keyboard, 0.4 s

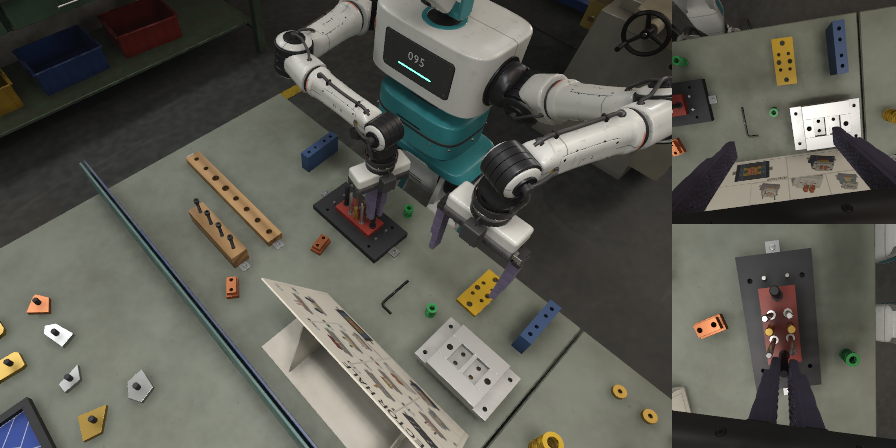R 98 888 663, 0 100 -1, 89 0 46, 11. L 239 722 419, 0 100 0, 67 0 -74, 128. Base. Camera 983, 1 82 58, 100 -1 0

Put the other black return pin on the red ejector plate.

R> f3 z11
